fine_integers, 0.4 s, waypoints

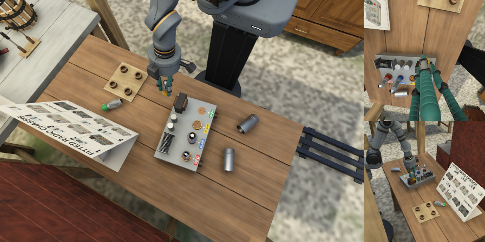R 486 -112 175, 15 -3 -99, -61 -79 -7, 30. Base. Camera 743 122 820, -24 -17 -95, -46 89 -4
48553,-11157,17536,-29449,10044,-2379,3033,0,0,0

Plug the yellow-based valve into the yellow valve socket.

52214,2328,15333,-28393,12697,-669,1913,0,0,0
